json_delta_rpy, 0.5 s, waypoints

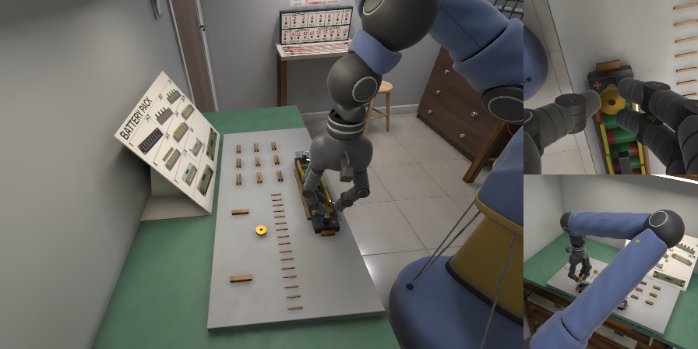R 613 -333 931, 0 -1 -100, 73 -68 0, 14, tips 0 -21 177, 15 16 178, -15 15 178. Base. Camera 930 -92 1332, -40 -66 -64, -83 55 -5

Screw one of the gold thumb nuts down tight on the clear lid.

{"arm": {"position": {"x": -0.2, "y": 0.7, "z": -13.2}, "rotation": {"roll": 0.1, "pitch": 0.0, "yaw": 1.0}, "grip": 0.00, "thumb": {"thumb_x": 0.0, "thumb_y": 5.3, "thumb_z": -1.9}, "index": {"index_x": 0.0, "index_y": -3.2, "index_z": -1.1}, "middle": {"middle_x": 0.0, "middle_y": -4.3, "middle_z": -1.7}}}
